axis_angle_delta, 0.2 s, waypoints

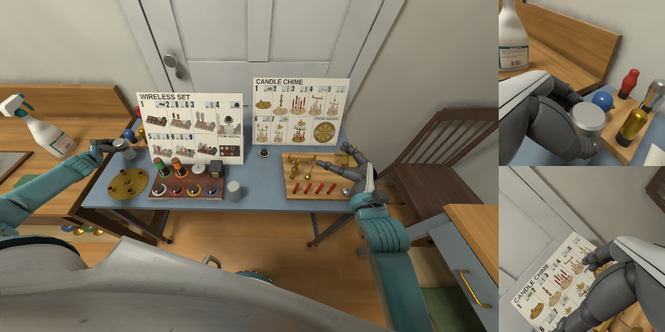R 492 -120 261, 61 79 -6, 79 -61 -6, 96, tips 15 -12 123, 21 106 124, 4 106 125. L 457 689 98, 80 -19 -58, -23 -97 0, 40, tips 15 -20 124, 21 -74 125, 4 -76 125. Base. Camera 122 21 627, 58 17 -80, 28 -96 0

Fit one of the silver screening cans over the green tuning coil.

right position: 0.0 0.0 0.0
left position: -1.4 -3.3 2.8; rotation: -0.06 0.19 -0.98 2.5; gripper: 2.5; thumb: 0.1 -2.1 -0.5; index: -0.1 1.4 -0.3; middle: 0.0 0.9 -0.2
base: 0.0 0.0 0.0
